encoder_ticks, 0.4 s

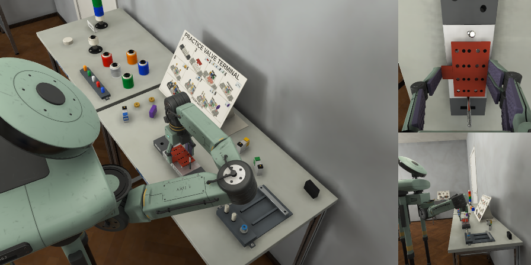R joints 33 106 -81 128 -71 87 -1, 531 204 58, 0 0 -100, 99 11 0, 73. Torso joints 584. Base. Camera 152 -645 1115, 33 62 -71, 88 -47 1
2422,3257,1132,3500,1237,3043,2039,73,584,0,0,2048

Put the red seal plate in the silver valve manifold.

2421,3255,1128,3504,1233,3040,2042,62,584,0,0,2048
